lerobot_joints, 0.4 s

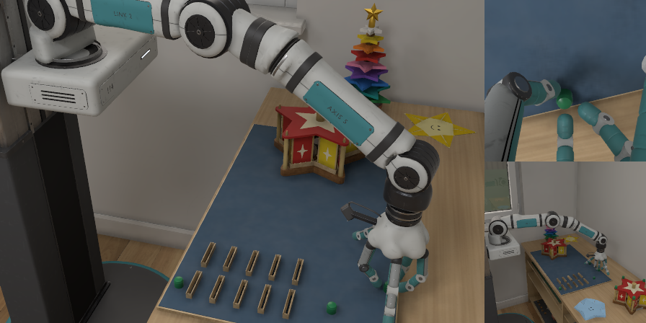R joints 15 79 41 0 60 -33, 758 -186 794, -1 0 -100, 95 32 -1, 28, tips 0 -22 147, 112 -36 130, 13 18 146, -13 18 147, -113 -37 129. Torso joints 725. Base. Camera 691 -1012 1561, -21 81 -54, 97 25 0
{"j1.pos": 14.9, "j2.pos": 79.4, "j3.pos": 41.1, "j4.pos": -0.1, "j5.pos": 59.9, "j6.pos": -33.3, "grip.pos": 18, "thumb_x.pos": 0.0, "thumb_y.pos": -21.7, "thumb_z.pos": 146.6, "index_x.pos": 112.0, "index_y.pos": -36.3, "index_z.pos": 130.0, "middle_x.pos": 12.9, "middle_y.pos": 18.2, "middle_z.pos": 146.4, "ring_x.pos": -13.0, "ring_y.pos": 17.9, "ring_z.pos": 146.5, "little_x.pos": -113.2, "little_y.pos": -37.1, "little_z.pos": 128.7, "t1.pos": 724.7, "forward.pos": 0.0, "left.pos": 0.0, "turn_left.pos": 0.0}

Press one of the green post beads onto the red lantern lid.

{"j1.pos": 14.9, "j2.pos": 80.3, "j3.pos": 40.4, "j4.pos": -0.1, "j5.pos": 59.6, "j6.pos": -33.3, "grip.pos": 18, "thumb_x.pos": 0.0, "thumb_y.pos": -21.7, "thumb_z.pos": 146.7, "index_x.pos": 113.6, "index_y.pos": -36.8, "index_z.pos": 129.1, "middle_x.pos": 12.3, "middle_y.pos": 18.1, "middle_z.pos": 146.8, "ring_x.pos": -12.8, "ring_y.pos": 17.5, "ring_z.pos": 146.4, "little_x.pos": -113.3, "little_y.pos": -37.2, "little_z.pos": 128.6, "t1.pos": 724.7, "forward.pos": 0.0, "left.pos": 0.0, "turn_left.pos": 0.0}
